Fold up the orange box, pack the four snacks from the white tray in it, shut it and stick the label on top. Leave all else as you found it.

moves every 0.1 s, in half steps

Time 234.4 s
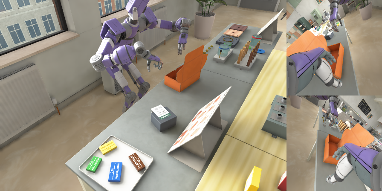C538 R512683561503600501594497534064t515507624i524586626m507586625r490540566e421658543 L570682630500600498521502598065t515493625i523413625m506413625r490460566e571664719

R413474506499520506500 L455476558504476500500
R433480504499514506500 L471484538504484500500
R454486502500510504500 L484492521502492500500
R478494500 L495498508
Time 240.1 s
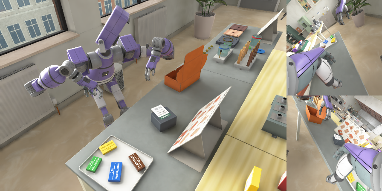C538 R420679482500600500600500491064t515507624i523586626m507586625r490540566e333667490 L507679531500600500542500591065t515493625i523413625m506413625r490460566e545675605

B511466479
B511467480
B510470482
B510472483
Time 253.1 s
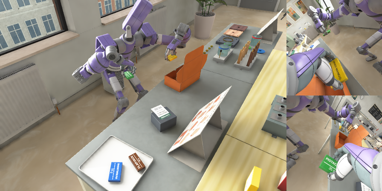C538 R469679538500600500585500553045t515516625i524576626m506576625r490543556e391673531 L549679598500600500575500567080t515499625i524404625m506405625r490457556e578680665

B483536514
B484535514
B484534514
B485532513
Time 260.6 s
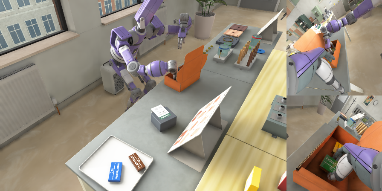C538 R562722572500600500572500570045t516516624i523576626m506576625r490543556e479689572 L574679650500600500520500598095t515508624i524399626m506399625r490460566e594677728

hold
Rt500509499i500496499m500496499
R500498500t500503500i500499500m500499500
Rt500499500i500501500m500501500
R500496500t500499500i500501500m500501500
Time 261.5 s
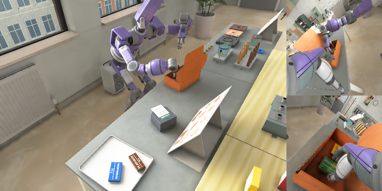C538 R562719572500600500572500570051t515513624i523579626m506579625r490543556e479687571 L574679650500600500521500598095t515508624i524399626m506399625r490460566e594677728

R498420498500502500500r500499505
R492412495500506500500i500501500r500499506
R479416492500512500500r500499505
R463424489500518500500r500499504
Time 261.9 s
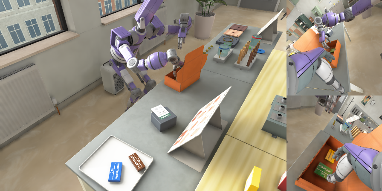C538 R560699571500600500575500566059t515510624i523584626m506583625r490541563e479679569 L574679650500600500521500598095t515508624i524399626m506399625r490460566e594677728

R440444497500522500500e440484475
R419458507502524500500
R408470516502526500500r500500501 L498500500
R402476520502526500500
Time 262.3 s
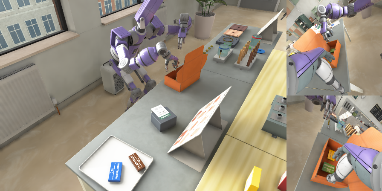C538 R547690571501600500584500554059t515510624i523584626m506583625r490540565e463678564 L574679650500600500521500598095t515508624i524399626m506399625r490460566e594677728

R400478521502526502500
R404478522502526502500
R402476522500526502500
R400478521502526500500
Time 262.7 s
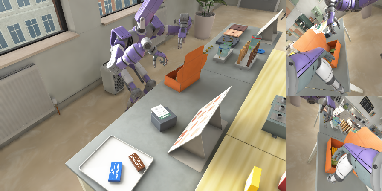C538 R526685576500600500593500536059t515510624i523584626m506583625r490540566e441677563 L574679650500600500521500598095t515508624i524399626m506399625r490460566e594678728

R404478520502526500500e392472519
R410480518502524502500e397466525
R431484514502518502500
R453490510502512500500
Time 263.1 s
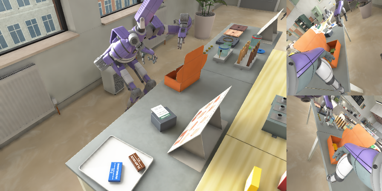C538 R504680581500600500599500517059t515510624i523583626m506583625r490540566e419671568 L574679650500600500521500598095t515508624i524399626m506399625r490460566e594677728

R476494504
hold
hold
hold
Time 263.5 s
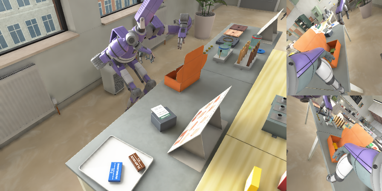C538 R501679581500600500599500514059t515510624i523583626m506583625r490540566e415670570 L574679650500600500521500598095t515508624i524399626m506399625r490460566e594677728

R500500500
B501498499
B502496499
B503493498
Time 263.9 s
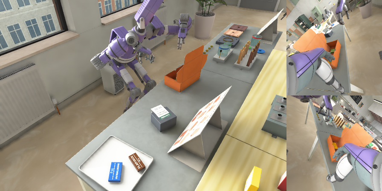C538 R500679580500600500599500514059t515510624i523583626m506583625r490540566e415670569 L574679648500600500521500598095t515508624i524399626m506399625r490460566e594677727

B504490497
R500500500 B506487496
B507484495
B508481494
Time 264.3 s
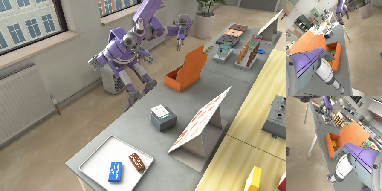C538 R496679574500600500599500513059t515510624i523583626m506583625r490540566e411670564 L570679641500600500522500598095t515508624i524399626m506399625r490460566e592677720

B509479493
B510476492
B511474492
B512472492
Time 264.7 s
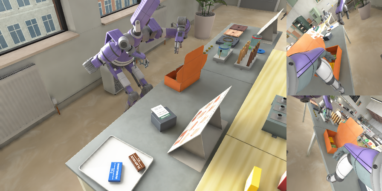C538 R489679563500600500599500511059t515510624i523583626m506583625r490540566e404670556 L564679628500600500524500597095t515508624i524399626m506399625r490460566e588677707

B514469491
B514467489
B515466489
B515465489
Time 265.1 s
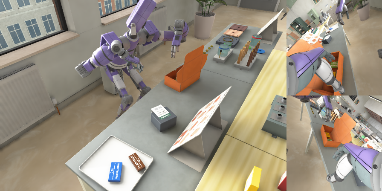C538 R479679547500600500600500507059t515510624i523583626m506583625r490540566e394670544 L556679611500600500527500596095t515508624i524399626m506399625r490460566e582677690

B516464489
B516462488
B516461488
B517460487
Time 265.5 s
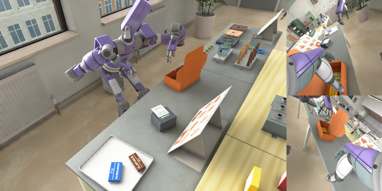C538 R466679531500600500600500504059t515510624i523583626m506583625r490540566e381670530 L546679591500600500531500595095t515508624i524399626m506399625r490460566e575677669

B517461487
B518460487
B517461488
B517460488
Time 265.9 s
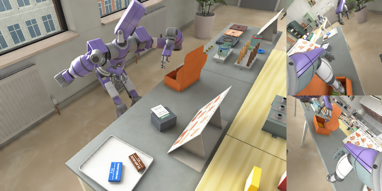C538 R452679514500600500600500500059t515510624i523583626m506583625r490540566e368670516 L534679571500600500535500594095t515508624i524399626m506399625r490460566e566677648

B516461488
B516462488
B516463488
B516463488
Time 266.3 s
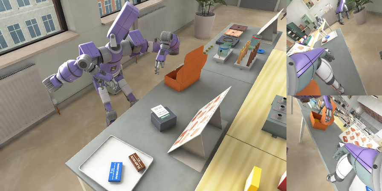C538 R439679498500600500600500496059t515510624i523583626m506583625r490540566e354670503 L523679552500600500538500593095t515508624i524399626m506399625r490460566e557677628

B516464489
B515466490
B514468490
B512470490
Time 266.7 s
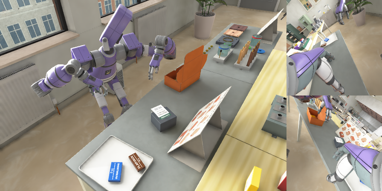C538 R426679484500600500600500493059t515510624i523583626m506583625r490540566e341670492 L512679536500600500541500591095t515508624i524399626m506399625r490460566e549677610

B512472491
B511474492
B510477493
B509480494
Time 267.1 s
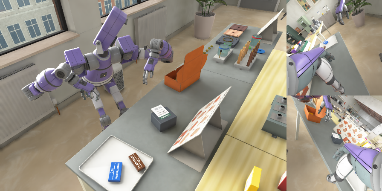C538 R416679474500600500600500491059t515510624i523583626m506583625r490540566e331670484 L503679524500600500543499590095t515508624i524399626m506399625r490460566e541677596

B508482494
B507484495
B506487496
B504491497
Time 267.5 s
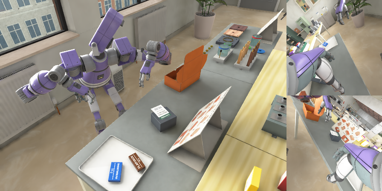C538 R410679469500600500599500489059t515510624i523583626m506583625r490540566e325670479 L498679517500600500544499590095t515508624i524399626m506399625r490460566e537677588

B503494498
B501496499
B501498499
B504495498
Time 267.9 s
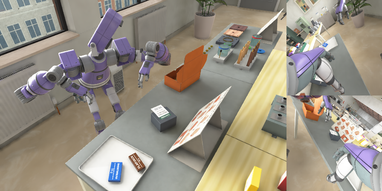C538 R409679467500600500599500489059t515510624i523583626m506583625r490540566e323670478 L497679515500600500545500589095t515508624i524399626m506399625r490460566e536677586

B509489496
B514483494
L498500496500500500500 B519477492
B523472490
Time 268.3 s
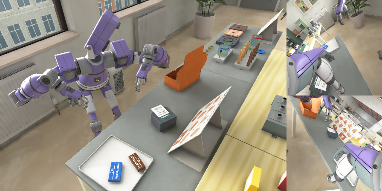C538 R403679458500600500599500487059t515510624i523583626m506583625r490540566e318670471 L492679504500600500546500589095t515508624i524399626m506399625r490460566e533677576

B526468489
B528465488
B528465488
B528465487
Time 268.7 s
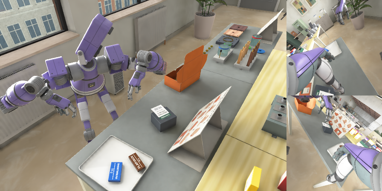C538 R391679440500600500599500483059t515510624i523583626m506583625r490540566e307670457 L481679483500600500550500587095t515508624i524399626m506399625r490460566e525677554

B526467488
B525469489
B522473491
B518478492
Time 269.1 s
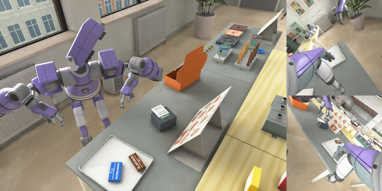C538 R381679427500600500598500481059t515510624i523583626m506583625r490540566e296670444 L473679467500600500552500585095t515508624i524399626m506399625r490460566e517677534

B513483494
B508490496
B504496498
hold
